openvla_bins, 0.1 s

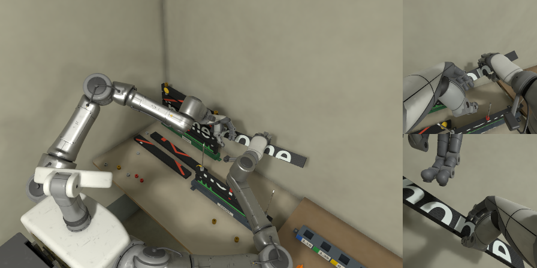R 261 52 1273, 39 15 91, 37 -93 -1, 40, tips 14 22 134, 25 78 135, 6 78 135, -11 79 131. L 109 28 1220, 30 87 39, -67 48 -57, 40, tips 14 -23 134, 26 -79 136, 7 -79 135, -11 -44 71. Base. Camera 1270, 4 -73 -68

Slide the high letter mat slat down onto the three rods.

117 135 119 143 136 123 62 128 128 128 128 128 128 128 128 128 128 128 128 128 128 128 128 128 128 97 128 128 128 128 128 128 128 128 128 128 128 128 128 128 128
